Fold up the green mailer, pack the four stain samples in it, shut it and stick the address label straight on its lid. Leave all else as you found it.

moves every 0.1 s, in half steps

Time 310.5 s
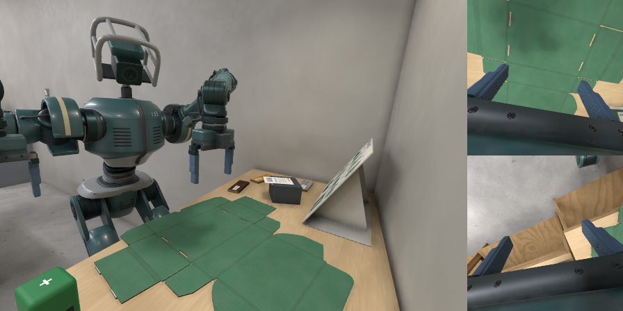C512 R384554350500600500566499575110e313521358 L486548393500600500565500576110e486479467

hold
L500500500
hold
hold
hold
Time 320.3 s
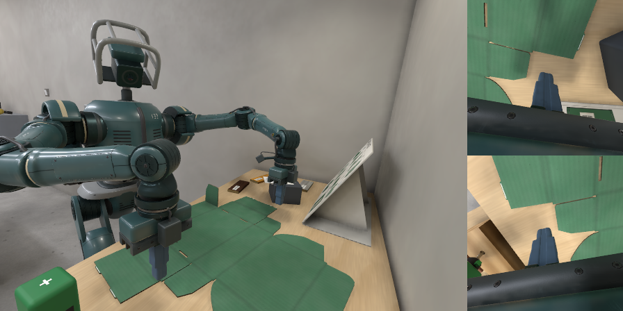C512 R468578338500600501564500577000e394533350 L540578424499600501564500576000e511512491

R500500500
R500508500 L500506498
R500530504 L501526488
R499554508500502500500 L500548478
R503560508 L496558478500502500500
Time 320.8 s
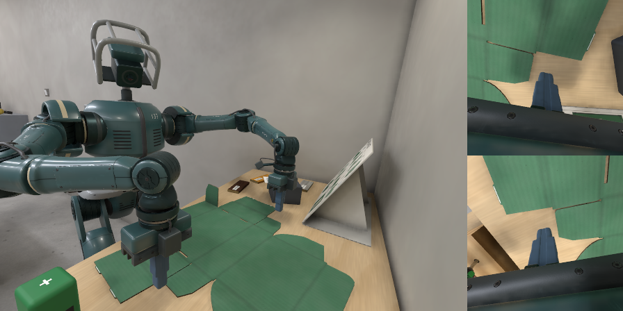C512 R468586339499600500565500576000e394535350 L540584421499600501564500576000e510514488

R505550509 L493552485
R507528511 L493534491
R507514509 L493518491
R509504509 L491508489
R509502509 L489508487e495492491
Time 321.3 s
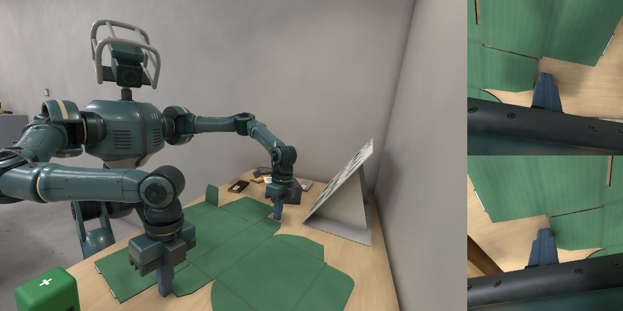C512 R470591341500600500565500576000e395539351 L539590419500600501565499576000e510518486

Le497496490
R502500502 L491504489
R502488500 L491494491
R504476502 L489480489
R509464509 L489466489
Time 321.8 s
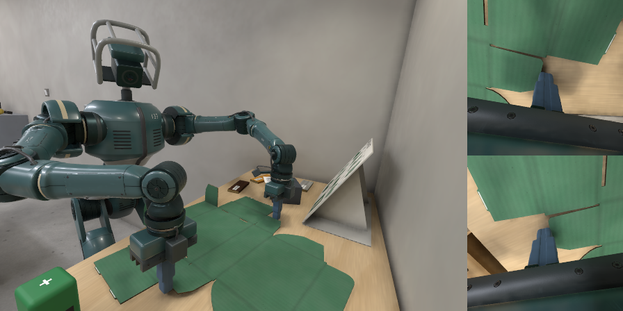C512 R470588341499600500565501576000e396537351 L538587418500600501565499576000e510516484

R511462515 L487462487
R512466517 L485466485
R513474515 L485472485
R502492502507500495500 L496492498493500505500
R491512489509500491500 L509512513489500509500
